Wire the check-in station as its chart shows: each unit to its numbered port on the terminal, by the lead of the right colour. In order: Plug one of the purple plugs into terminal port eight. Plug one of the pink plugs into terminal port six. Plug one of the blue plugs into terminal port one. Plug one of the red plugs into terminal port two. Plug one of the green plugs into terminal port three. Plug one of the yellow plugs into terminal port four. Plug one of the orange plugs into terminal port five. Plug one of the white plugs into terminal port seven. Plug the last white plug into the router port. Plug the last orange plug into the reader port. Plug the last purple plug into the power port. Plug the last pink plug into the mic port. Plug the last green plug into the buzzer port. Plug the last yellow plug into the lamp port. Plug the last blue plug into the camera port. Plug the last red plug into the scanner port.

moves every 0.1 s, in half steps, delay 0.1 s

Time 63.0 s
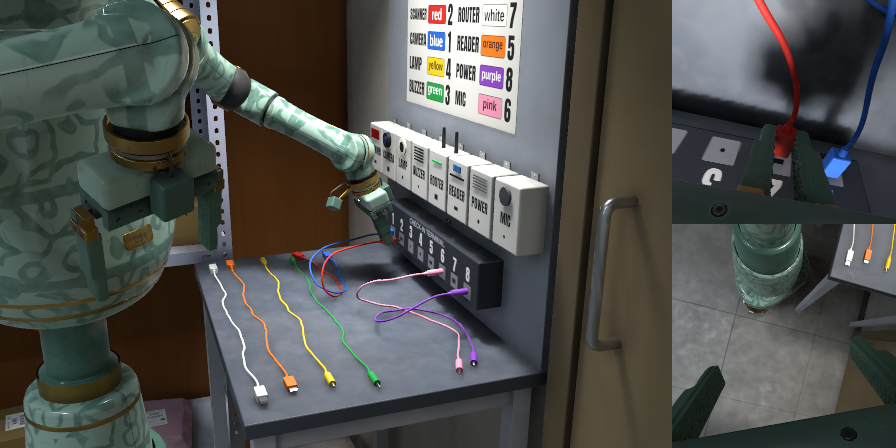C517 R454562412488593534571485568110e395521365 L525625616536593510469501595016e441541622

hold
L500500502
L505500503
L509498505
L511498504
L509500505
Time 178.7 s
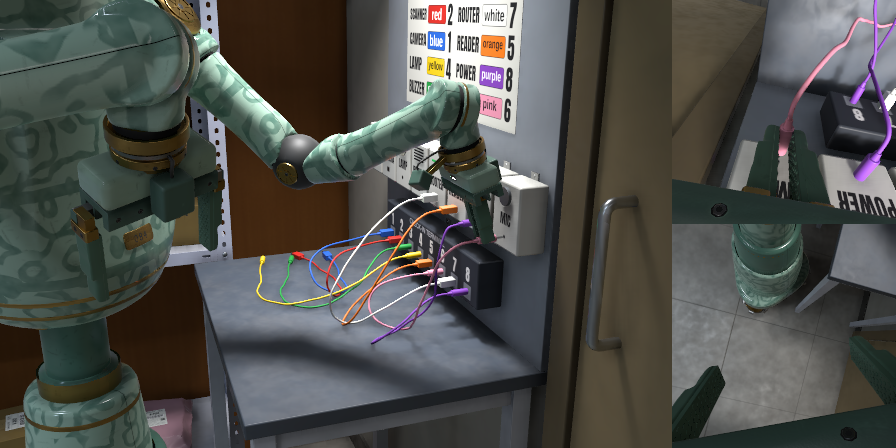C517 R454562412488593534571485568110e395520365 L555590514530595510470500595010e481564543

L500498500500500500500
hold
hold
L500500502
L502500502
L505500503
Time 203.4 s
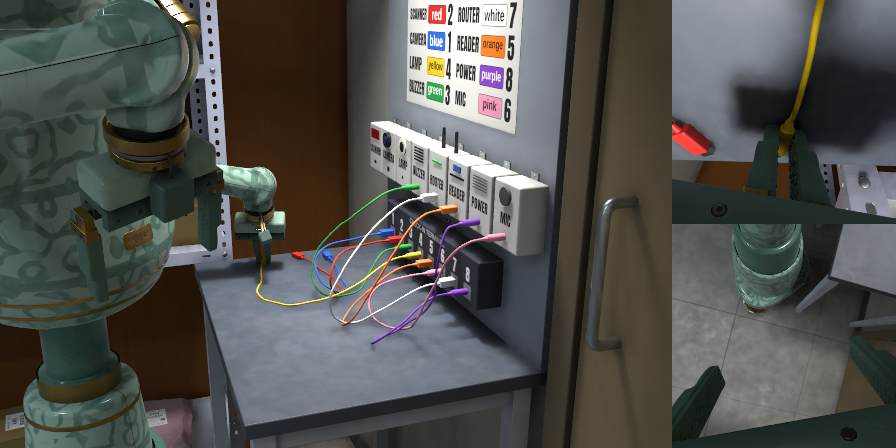C517 R454562412488593534571485568110e395521365 L452643640499593538400500499011e390567591

L514438488500512500500
L532436472500520500500
L557434454500530500500e503486520
L579432438500540500500e517490528
L593432434498546500500e532494535
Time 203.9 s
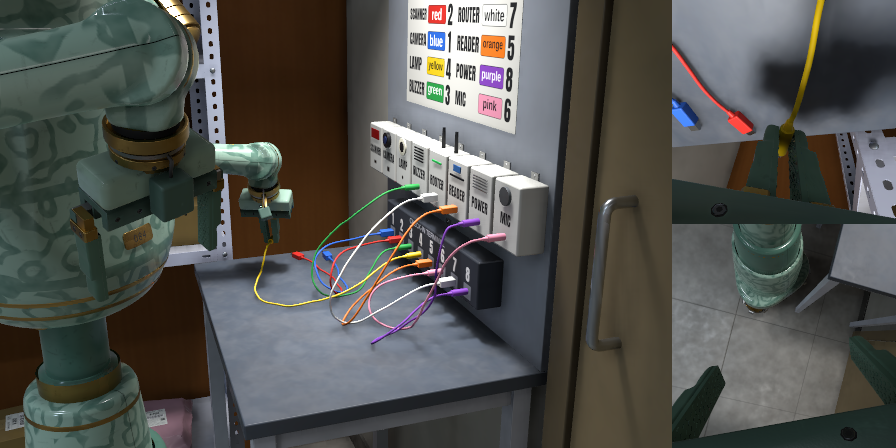C517 R454562412488593534571485568110e395520365 L463626631508592537402500520011e389564595

L597432439498550500500e547494541
L602436455498552500500e559488549
L606440468500554500500
L605446487500556500500
L601450500498556500500
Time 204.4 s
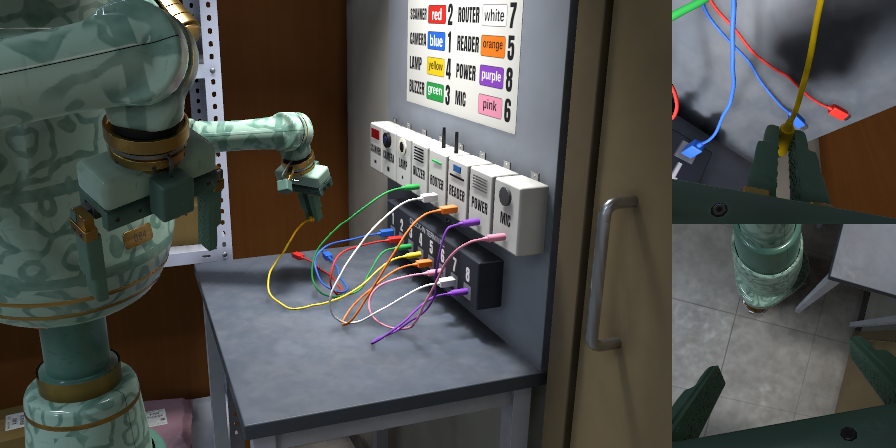C517 R454562412488593534571485568110e395520365 L489610620523593530422499563011e405560608

L595446497498554500500
L588440483500554498500
L580434469500552498500
L571434462498550498500
L560448470500538500500
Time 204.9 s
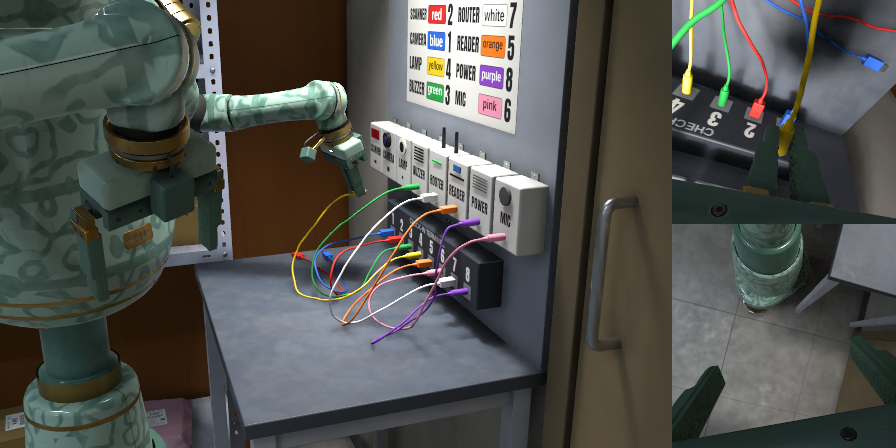C517 R454562412488593534571485568110e395520365 L512594615534593515461500592011e422551618

L550468484500522500500
L544488499500510500500
L542498507
L526502508
hold
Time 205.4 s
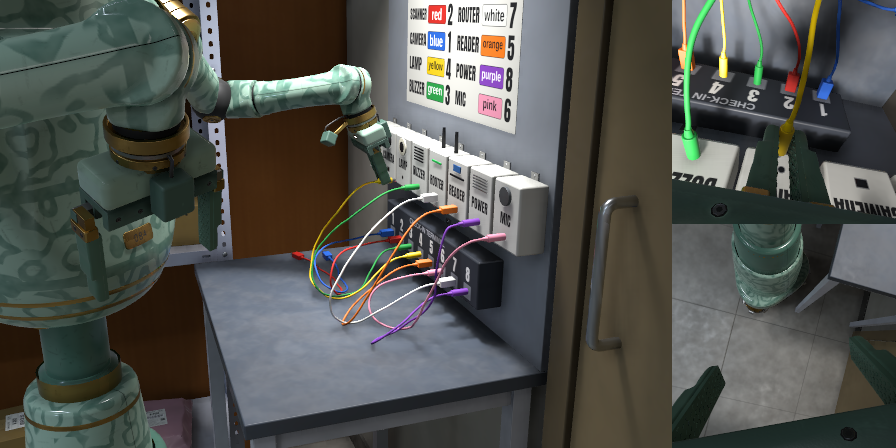C517 R454562412488593534571485568110e395520365 L523591614535593511470500596011e433547620

hold
L498498500
hold
hold
L503498506498500500500
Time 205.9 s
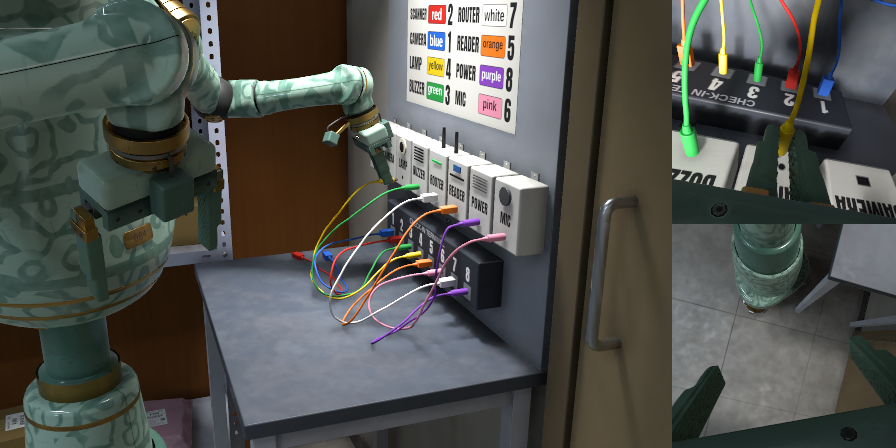C517 R454562412488593534571485568110e395520365 L523591614536593512470500595011e433547620

L504496513498500498500
L506496513
L508498509
hold
hold
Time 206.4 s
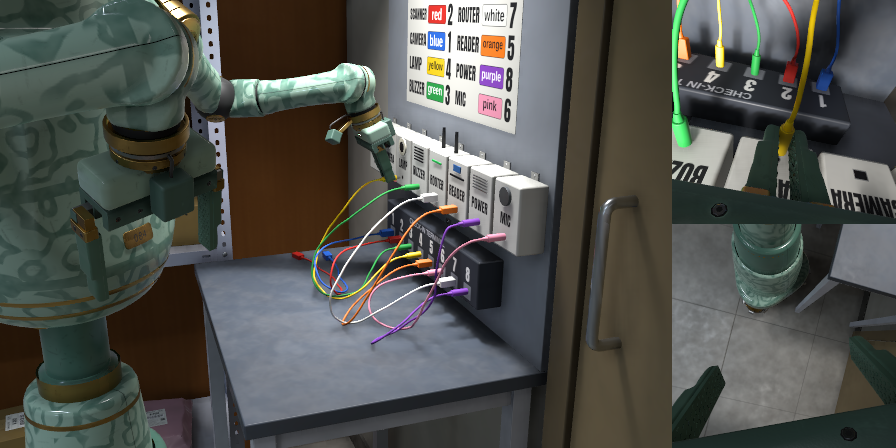C517 R454562412488593534571485568110e395520365 L525590616536593511470501595011e434547620

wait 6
L500498500
L504498501
L509498503
L511498502
L511498502
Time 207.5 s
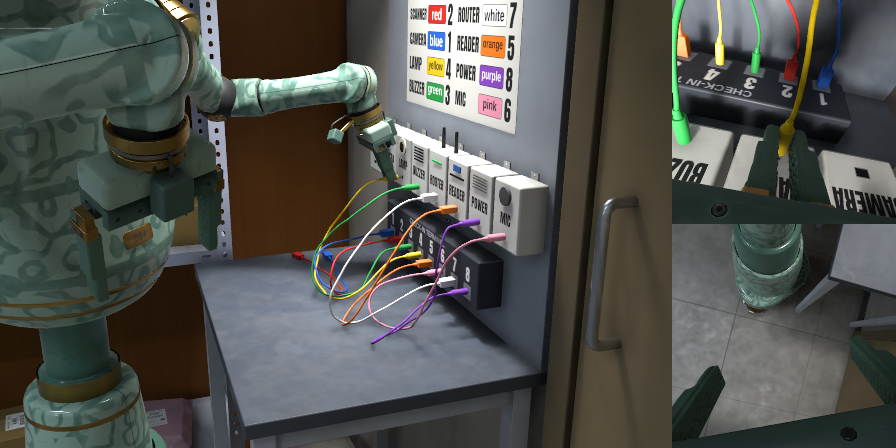C517 R454562412488593534571485568110e395520365 L526590616536593510470501596011e435546620

L511498504
L513498506
L515498506
L515498508
L519498507
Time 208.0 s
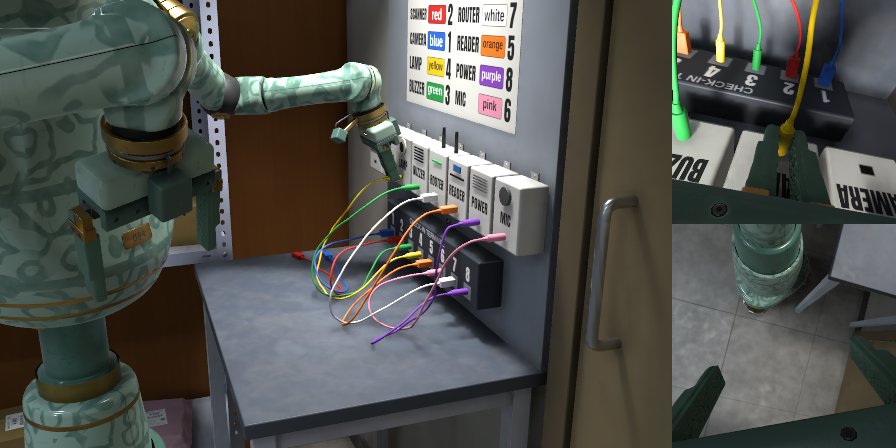C517 R454562412488593534571484568110e395520365 L527590617535593510471501596011e437545621

L520498509
hold
L502500502500500498500
hold
hold
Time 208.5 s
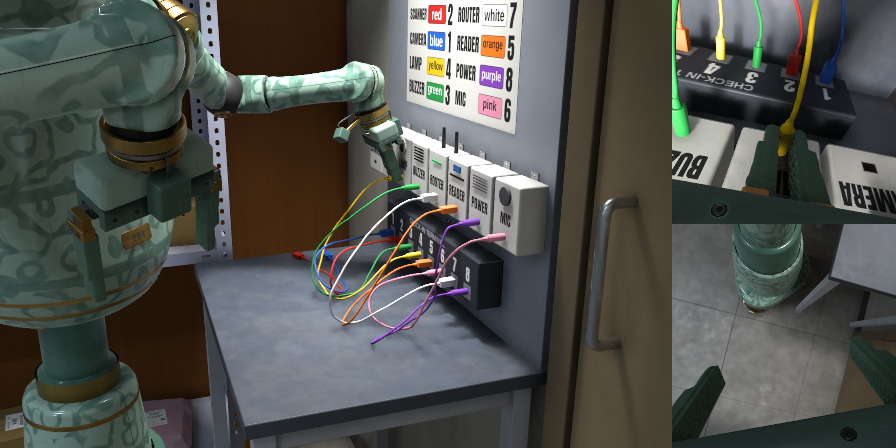C517 R454562412488593534571485568110e395520365 L528590617535593510470501596011e438545621

hold
hold
hold
L500498502
L496498501
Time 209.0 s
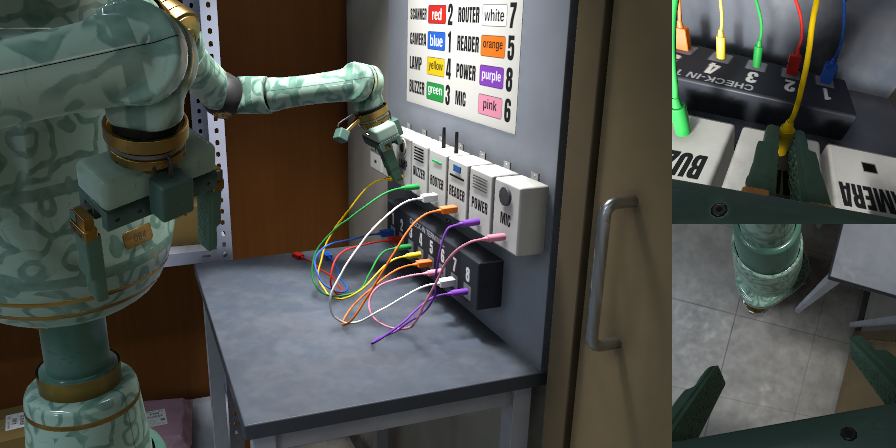C517 R454562412488593534571485568110e395520365 L528590617535593510470501596011e438545621

L496498501500500500500
hold
hold
L498498500
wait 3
L496498501500500500512
hold
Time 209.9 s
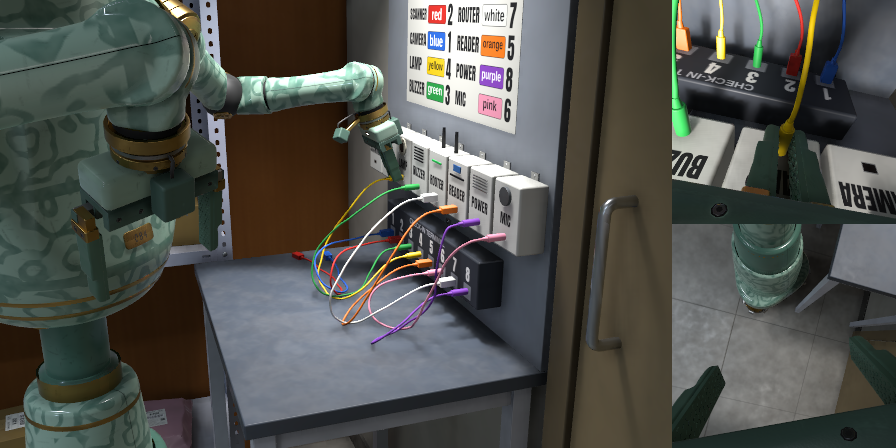C517 R454562412488593534571485568110e395520365 L528590617536593509471502596011e437545621

hold
hold
hold
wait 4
L502500500
hold
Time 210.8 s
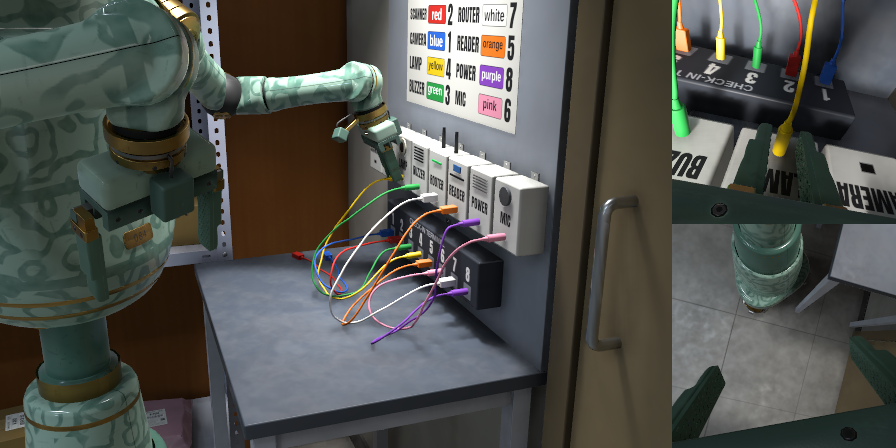C517 R454562412488593534571485568110e395520365 L528590617535593510470501596023e437545621

hold
L500498500
hold
L498498498
L485486496
L468472491
L454476489500492500500
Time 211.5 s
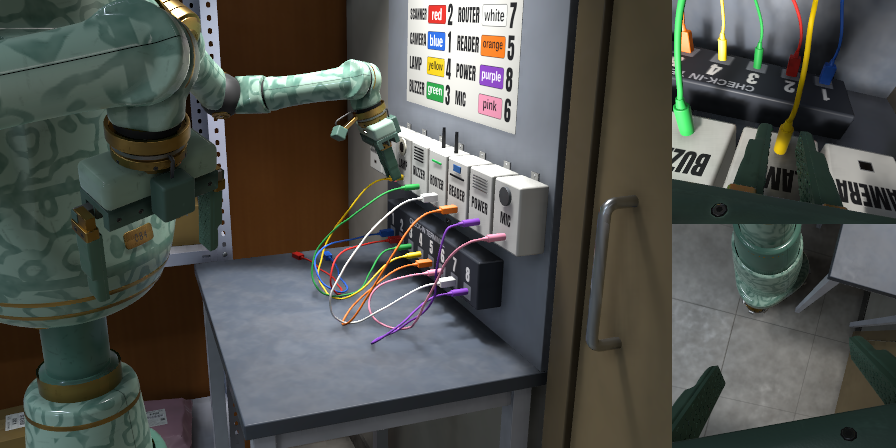C517 R454562412488593534571485568110e395520365 L525587616536593510471501596023e435545621

L444494491500484500477
L424522492500470502500
L401546490500458502500
L387558488502452500500
L385560489502450500500e402540459
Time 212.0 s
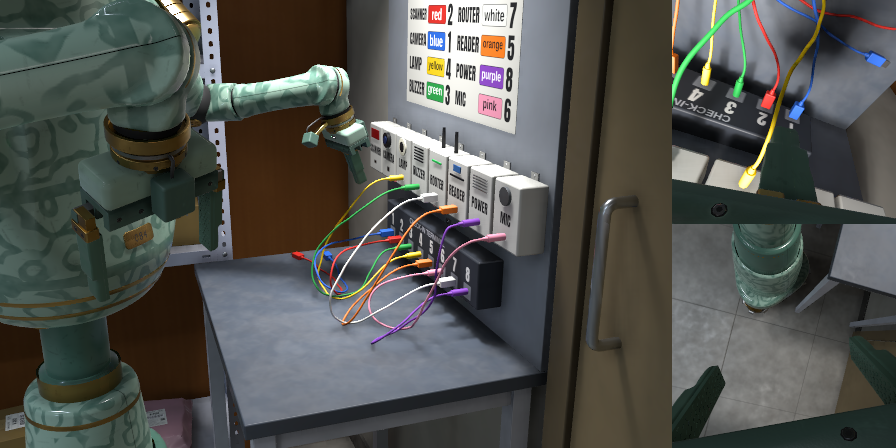C517 R454562412488593534571485568110e395520365 L504594614531593520445501583000e416551618

L385562493500448502500
L392562497500448502500
L405562512500448500500
L417560528500446500500
L434564553500446502500
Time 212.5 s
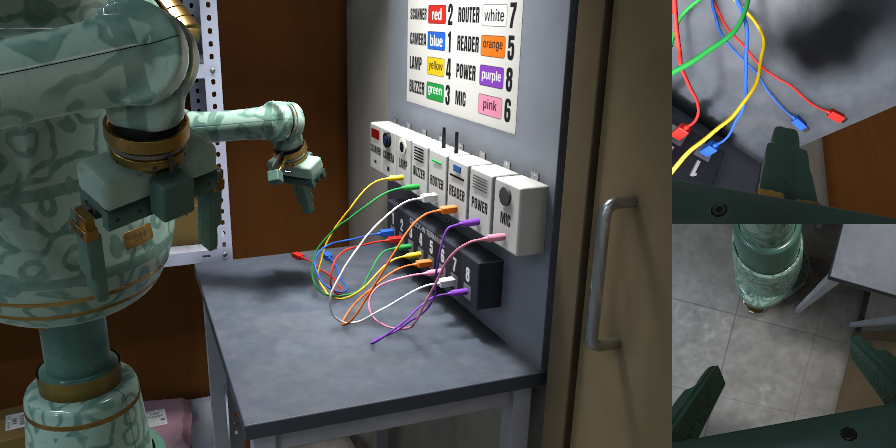C517 R454562412488593534571485568110e395520365 L477610615519593532412501548000e395559604

L456564576502446502500
L482558588502446502500
L502552589502446500500
L535544575502448500500
L562540559502448500500
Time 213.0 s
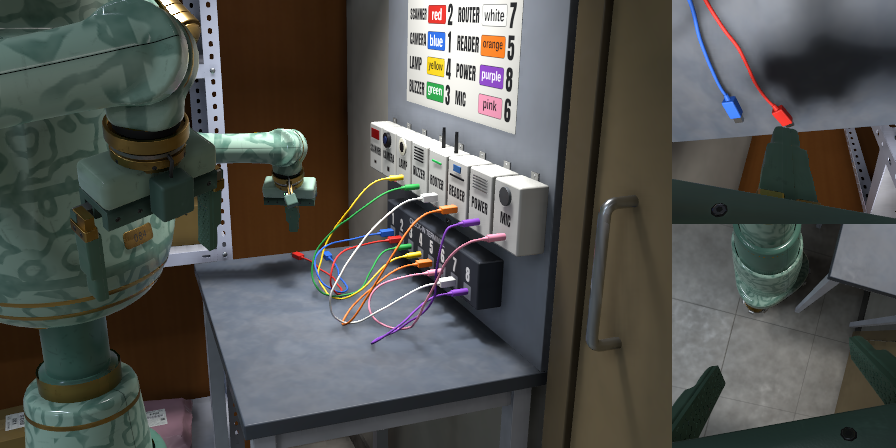C517 R454562412488593534571485568110e395520365 L473625636501593537400500501000e403567600

L577532536502452500500
L576526518502460500530e611518498
L555526513502474500500
L532530519502486500500
L515524516
